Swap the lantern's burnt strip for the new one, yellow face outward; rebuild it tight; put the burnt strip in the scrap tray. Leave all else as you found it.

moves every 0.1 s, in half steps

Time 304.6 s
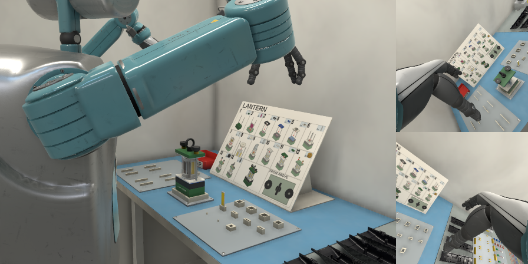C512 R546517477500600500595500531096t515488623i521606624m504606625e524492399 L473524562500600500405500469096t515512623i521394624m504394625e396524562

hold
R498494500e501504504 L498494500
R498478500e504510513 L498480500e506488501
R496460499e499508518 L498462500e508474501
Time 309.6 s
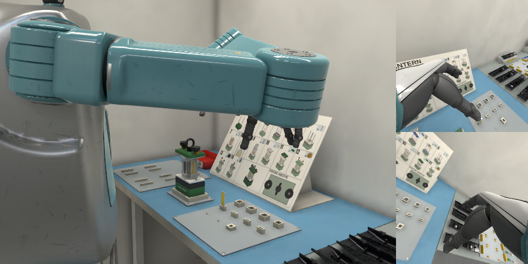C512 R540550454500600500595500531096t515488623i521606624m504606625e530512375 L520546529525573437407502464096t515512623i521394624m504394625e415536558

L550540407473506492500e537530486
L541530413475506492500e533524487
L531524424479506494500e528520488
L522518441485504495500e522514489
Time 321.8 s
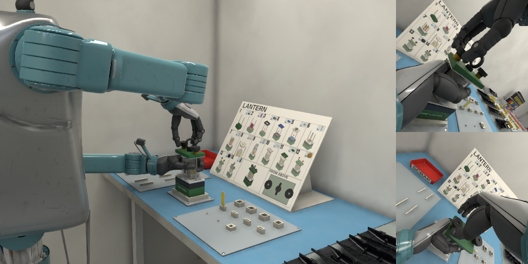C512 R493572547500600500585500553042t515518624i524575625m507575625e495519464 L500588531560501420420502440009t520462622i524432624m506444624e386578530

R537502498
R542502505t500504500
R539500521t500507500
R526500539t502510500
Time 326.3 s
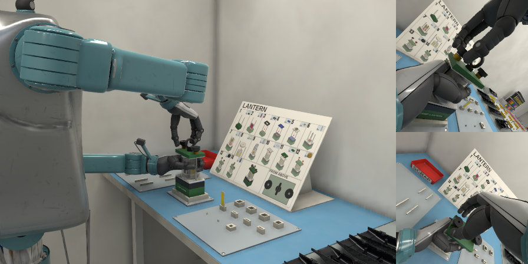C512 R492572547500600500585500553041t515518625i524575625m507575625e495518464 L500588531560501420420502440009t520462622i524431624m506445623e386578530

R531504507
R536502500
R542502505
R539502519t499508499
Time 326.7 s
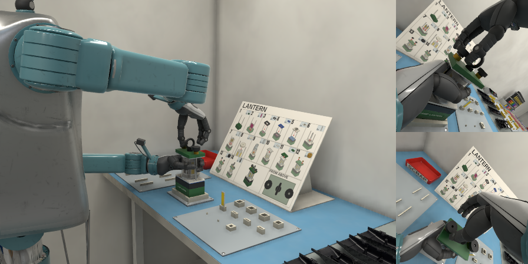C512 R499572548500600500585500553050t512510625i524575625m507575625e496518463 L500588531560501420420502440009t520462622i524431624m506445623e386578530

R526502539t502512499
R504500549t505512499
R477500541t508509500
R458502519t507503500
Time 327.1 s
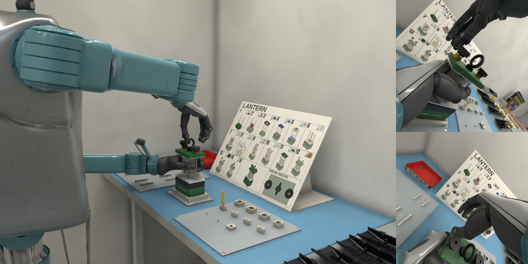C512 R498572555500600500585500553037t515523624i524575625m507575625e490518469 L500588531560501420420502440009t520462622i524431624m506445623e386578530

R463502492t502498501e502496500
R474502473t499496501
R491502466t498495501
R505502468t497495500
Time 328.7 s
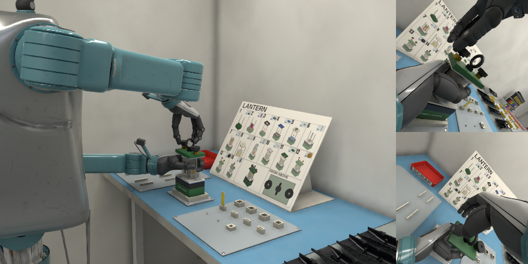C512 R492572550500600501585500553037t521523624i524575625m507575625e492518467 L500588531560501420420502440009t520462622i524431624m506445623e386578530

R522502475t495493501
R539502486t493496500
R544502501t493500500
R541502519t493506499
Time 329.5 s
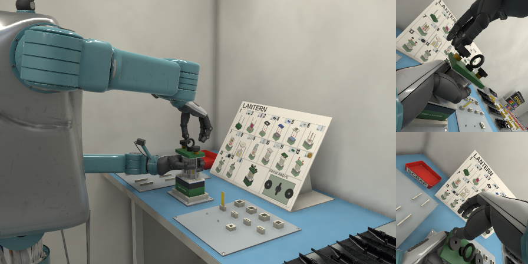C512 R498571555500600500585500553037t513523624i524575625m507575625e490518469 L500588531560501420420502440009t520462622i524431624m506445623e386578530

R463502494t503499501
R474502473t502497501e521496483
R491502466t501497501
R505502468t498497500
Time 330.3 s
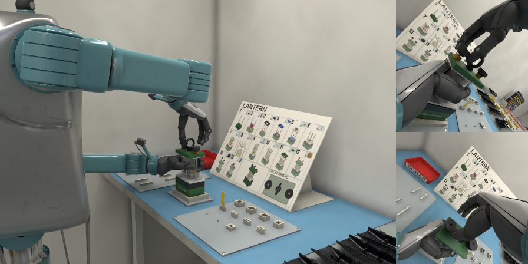C512 R499572546500600500585500553043t514517625i524575625m507575625e497518462 L500588531560501420420502440009t520462622i524431624m506445623e386578530

R506500491t501505500
R484502487
R468502495t501500500
R465502506
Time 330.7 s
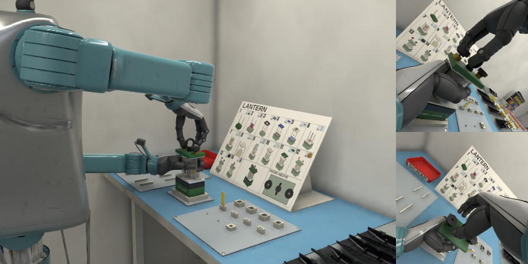C512 R495571544500600500585500553040t515520625i524575625m507575625e498518461 L500588531560501420420502440009t520462622i524431624m506445623e386578530

R469500515
R479498517
hold
hold
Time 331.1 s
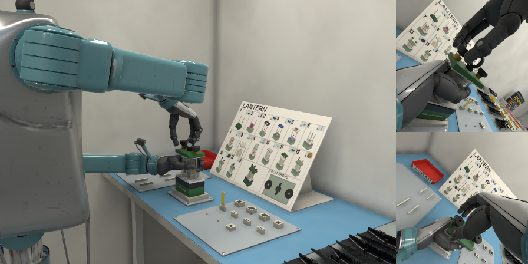C512 R491571546500600500585500553041t515519625i524575625m507575625e495518464 L500588531560501420420502440009t520462622i524431624m506445623e386578530

R502502502
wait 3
R500500500t500503500i500497500m500497500
R498500498t500505500i500495500m500495500
Rt500505500i500495500m500495500
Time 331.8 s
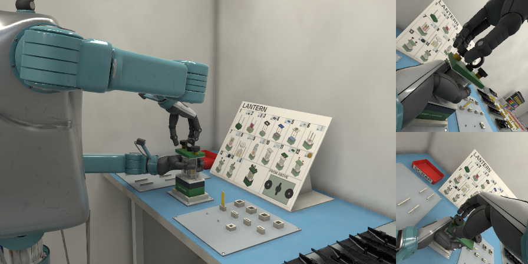C512 R490571546500600500585500553036t515521625i524572625m507572625e495518464 L500588531560501420420502440009t520462622i524431624m506445623e386578530

Rt500505500i500495500m500495500
Rt500505500i500495500m500495500
Rt500505500i500495500m500495500
Rt500505500i500495500m500495500
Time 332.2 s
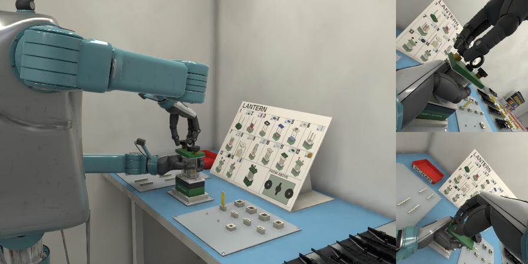C512 R490571546500600500585500553023t515528625i524566626m507565625e495518464 L500588531560501420420502440009t520462622i524431624m506445623e386578530

R502500502t500505500i500495500m500495500
Rt500500499i500497500m500495500
Rt500503499m500499499
Rt501509497i499496498m500497498
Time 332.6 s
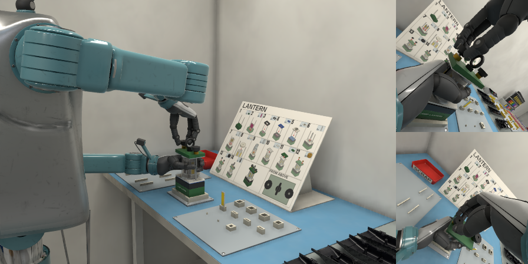C512 R490571546500600500585500553020t515528624i524564626m507563626e495518464 L500588531560501420420502440009t520462622i524431624m506445623e386578530

Rt501514496i499494498m499495497
hold
Ri499493498
hold
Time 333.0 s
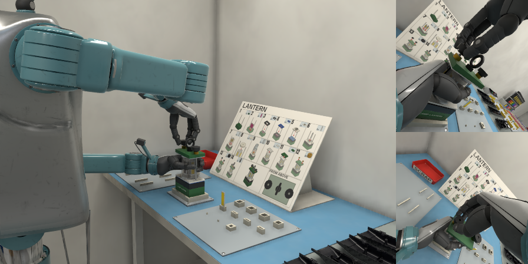C512 R490571546500600500585500553018t515530624i524564625m506563625e495518464 L500588531560501420420502440009t520462622i524431624m506445623e386578530

R502502502500478500500
R502502502500436500500e536494463
R502496500500428500500
R502486500500458500500
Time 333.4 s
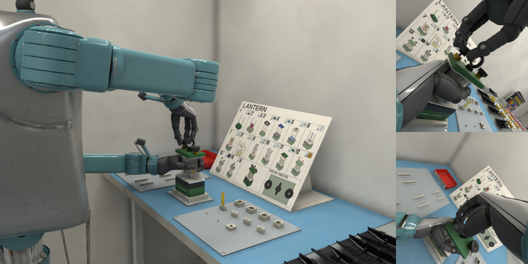C512 R490570546500600500560500580018t514530624i524563625m506563625e501517458 L500588531560501420420502440009t520462622i524431624m506445623e386578530

R502480502
R502478502
R502482502
hold
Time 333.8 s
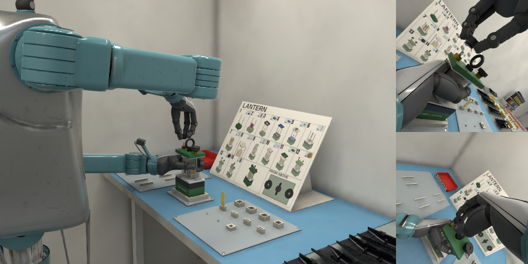C512 R490566546500600500559500581018t515530624i524563625m506563625e502515457 L500588531560501420420502440009t520462622i524431624m506445623e386578530

hold
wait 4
R502504500
hold
R502502502
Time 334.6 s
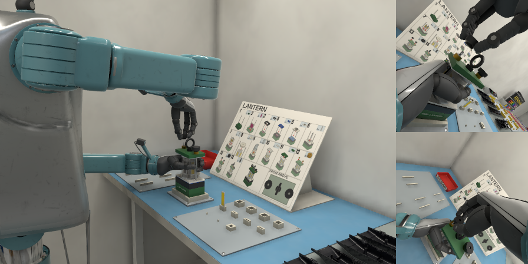C512 R490566546500600500559500581018t515530624i524563625m506563625e502515457 L500588531560501420420502440009t520462622i524431624m506445623e386578530

hold
hold
R503480492
R504462478e517474481
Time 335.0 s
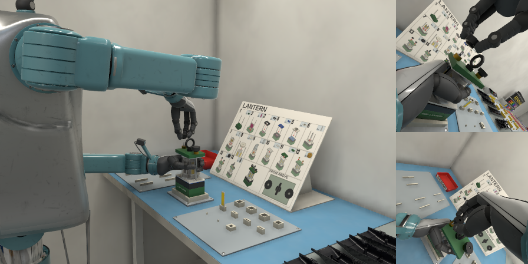C512 R490565546500600500559500581018t515530624i524563625m506563625e502514457 L500588531560501420420502440009t520462622i524431624m506445623e386578530

R509470445e534478455
R514492413t503512497e547492427
R517512395e549506411
R518522393e542512406
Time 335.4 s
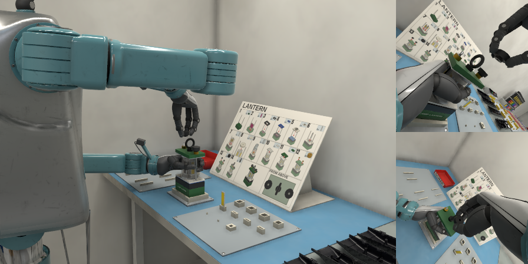C512 R492561530500600501559499581018t515530624i524564625m506562625e511512443 L500588531560501420420502440009t520462622i524431624m506445623e386578530

R517538399e534520406
R518552406e523526411
R520570416e514534417
R520582426e506538424
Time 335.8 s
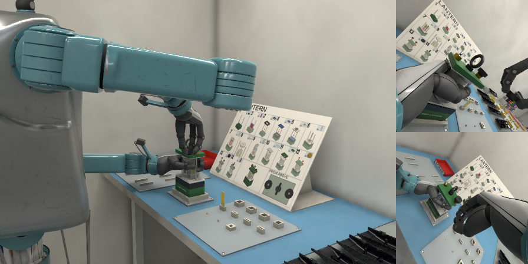C512 R496571510500600501559499581018t516530624i524564625m506562625e516517425 L500588531560501420420502440009t520462622i524431624m506445623e386578530

R519588432
R521588435
R521588435
R520588438
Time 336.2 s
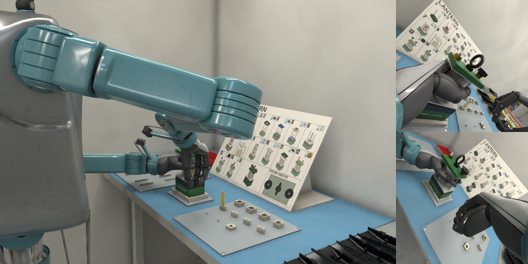C512 R500589495500600500559500581018t516530624i524564625m506562625e515526410 L500588531560501420420502440009t520462622i524431624m506445623e386578530

R517582448t501512497i498492497e488528449
R513574460e487524466
R508560477e489522482
R503544492
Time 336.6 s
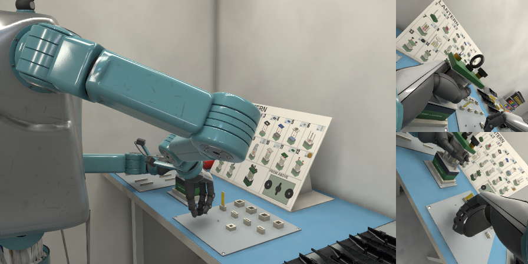C512 R502605486500600500559500581018t515530624i523563625m506562625e513532402 L500588531560501420420502440009t520462622i524431624m506445623e386578530

R502534500
R502528500
R502518502
hold
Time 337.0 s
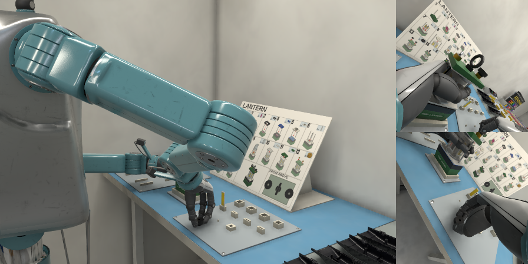C512 R503610486500600500559500581018t515530624i523563625m506562625e511535402 L500588531560501420420502440009t520462622i524431624m506445623e386578530

hold
hold
Rt500512497i499493498m501496499
hold
R502500500
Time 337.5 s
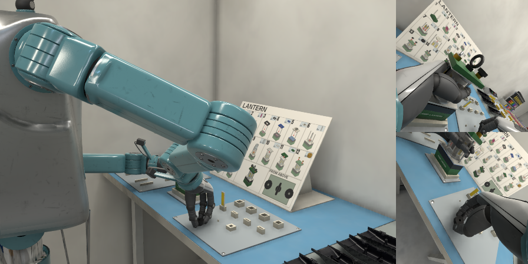C512 R503610486500600500559500581018t515530624i523563625m507562625e511535402 L500588531560501420420502440009t520462622i524431624m506445623e386578530

hold
hold
R502500502
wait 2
Rt501506498i500496499m500497499
Rt501500500i500499500m500499500
Rt500499500i500501500m500501500
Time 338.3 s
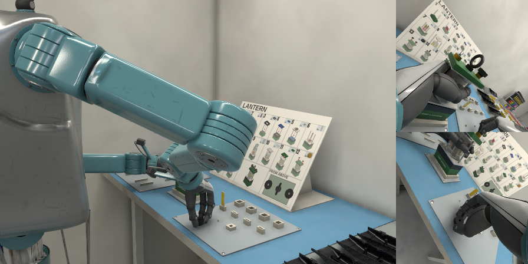C512 R503610486500600500559500581019t514529624i524563625m507563625e511535402 L500588531560501420420502440009t520462622i524431624m506445623e386578530

Rt500499500i500502500m500502500
Rt500499500i500503500m500503500
Rt500498500i500503500m500503500
Rt500492500i500508500m500509500
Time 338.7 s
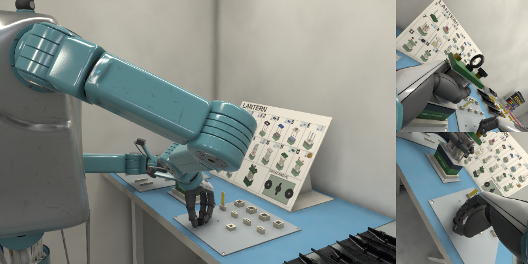C512 R503610486500600500559500581024t515527624i524567625m507566625e511535402 L500588531560501420420502440009t520462622i524431624m506445623e386578530

Rt500491500i500508500m500509500
hold
hold
hold
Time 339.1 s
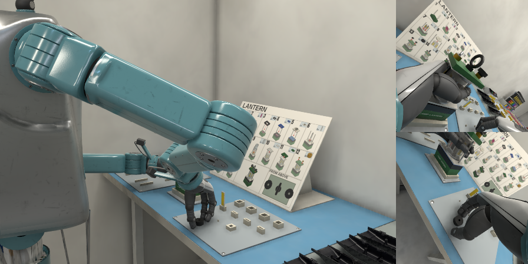C512 R503610486500600500559500581041t514519624i524574625m507575625e511535402 L500588531560501420420502440009t520462622i524431624m506445623e386578530

Rt501500500
R502488502
R502468502
R501448508500502500500
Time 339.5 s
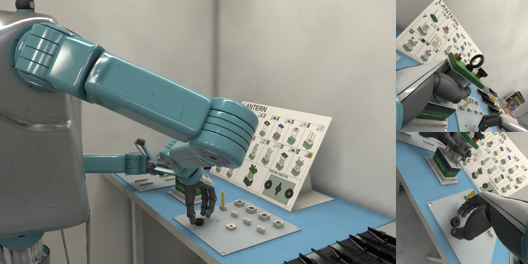C512 R503606487500600500559500581041t515519624i524574625m507575625e512533402 L500588531560501420420502440009t520462622i524431624m506445623e386578530

R499436518500506500500e514470514
R498426536500512500500e516470537
R495422558500520502500e514474565
R494420572500526502500
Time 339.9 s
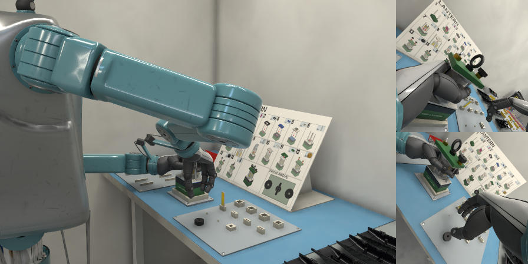C512 R502590495500600500567500574041t515519624i524574625m507575625e515528409 L500588531560501420420502440009t520462622i524431624m506445623e386579530

R494418576500526500500
R494418576498526500500
R494418576498526500500e492466596
R496426576500524500500e487462591
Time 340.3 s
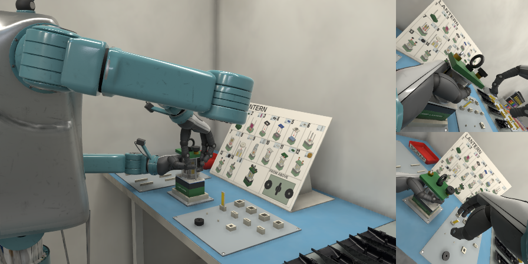C512 R500573511500600500580500560041t515519624i524574625m507575625e514522428 L500588531560501420420502440009t520462622i524431624m506445623e386578530

R498438577500520500500
R501456579500514500500
R505476578
R506498564
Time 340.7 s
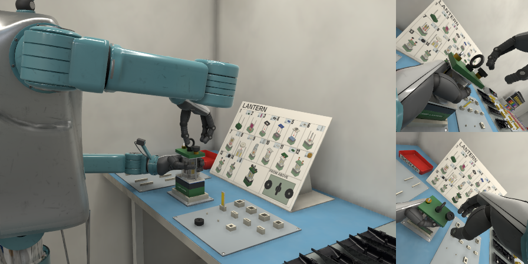C512 R500565526499600499585501553041t515519624i524574625m507575625e509517445 L500588531560501420420502440009t520462622i524431624m506445623e386578530

R505520543
R504534525
R502538511
R502530502
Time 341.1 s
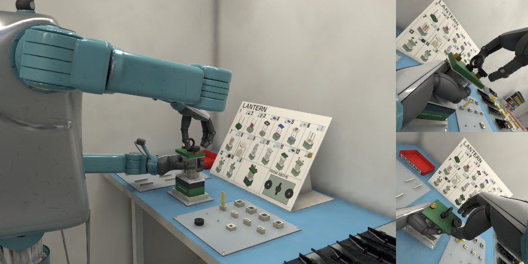C512 R500571531500600500585500553041t515519624i524574625m507575625e506520449 L500588531560501420420502440009t520462622i524431624m506445623e386578530

R502516500
hold
hold
R511506506
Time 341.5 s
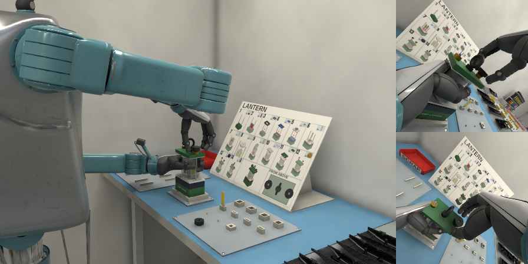C512 R501572531500600500585500553041t515519624i524574625m507575625e506521449 L500588531560501420420502440009t520462622i524431624m506445623e386578530

R523508510
R534506506
R539502498
R542502505e505490495
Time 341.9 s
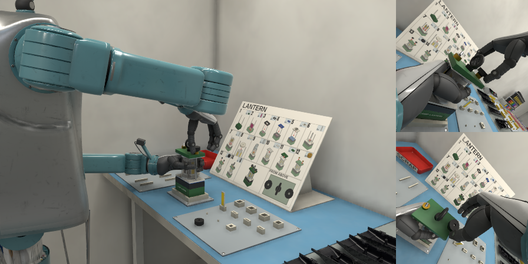C512 R507573531499600500585501553048t515511625i524574625m507575625e507521448 L500588531560501420420502440009t520462622i524431624m506445623e386578530

R537500520t500508499
R524500538t502511499
R504500549t505511500
R477500541t507508500
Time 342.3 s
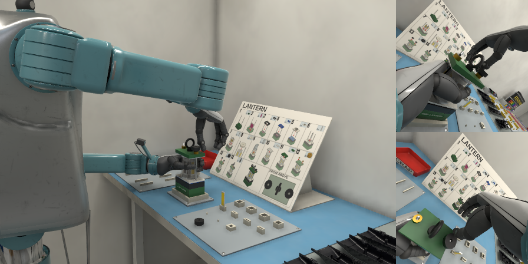C512 R510573538499600500585501553037t513523624i524574625m507575625e505520452 L500588531560501420420502440009t520462622i524431624m506445623e386578530

R458500521t507503501
R463500492t502498500
R474500473t500496500
R489502466t498495500
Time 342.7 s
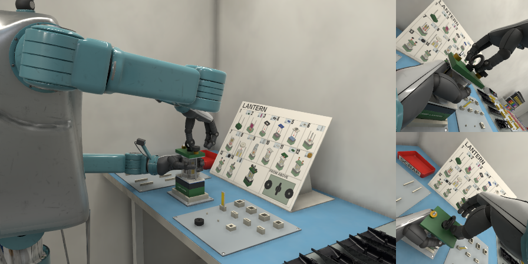C512 R503572536500600500585500553037t519522624i524574625m507575625e504521453 L500588531560501420420502440009t520462622i524431624m506445623e386578530

R504502466t496494500
R523502473t494495500e518494475
R539502484t493498500
R544502501t493502500
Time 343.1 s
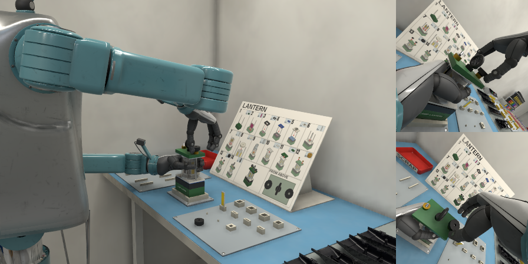C512 R506573531500600500585500553049t515511624i524574625m507575625e507520448 L500588531560501420420502440009t520462622i524431624m506445623e386578530

R541500519t495507500
R524500538t499510500
R504500549t502510500
R479500541t506508500
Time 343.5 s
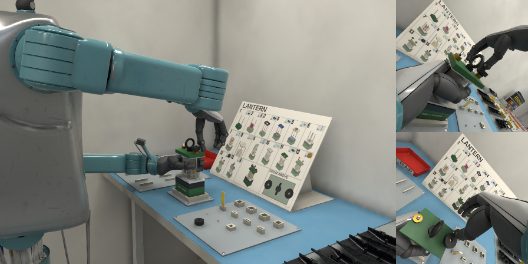C512 R510572538500600500585500553038t508522624i524574625m507575625e505520452 L500588531560501420420502440009t520462622i524431624m506445623e386578530

R460500522t508503500
R461502494t508499501
R470504473t505495501e511500484
R487504466t502493501
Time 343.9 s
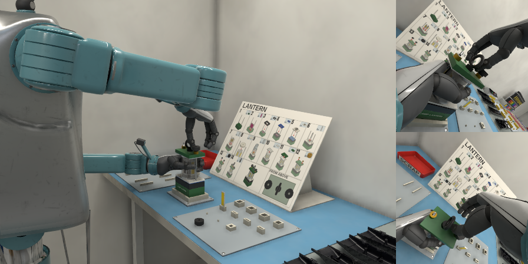C512 R503572536500600500585500553034t520526624i524574625m507575625e504520453 L500588531560501420420502440009t520462622i524431624m506445623e386578530

R504504466t499492501
R523504473t495492501
R537502482t492495500
R545502499t491500499
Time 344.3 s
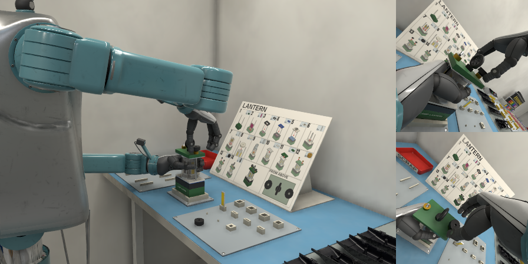C512 R506572531500600500585500553050t518509625i524574625m507575625e507521448 L500588531560501420420502440009t520462622i524431624m506445623e386578530

R541502519t491506499
R528500539t496511499
R506498548t501512500
R479498541t506511500
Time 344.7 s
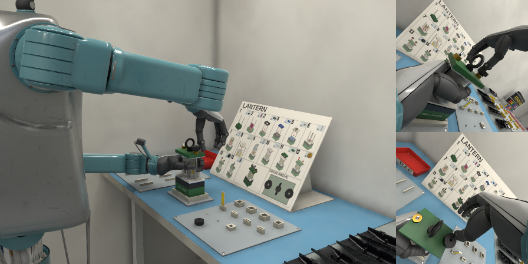C512 R510572537500600500585500553039t507521623i524574625m507575625e505520451 L500588531560501420420502440009t520462622i524431624m506445623e386578530

R460502522t509506500
R458504495t509500501e499498504
R470504475t507496501
R487502466t503492501
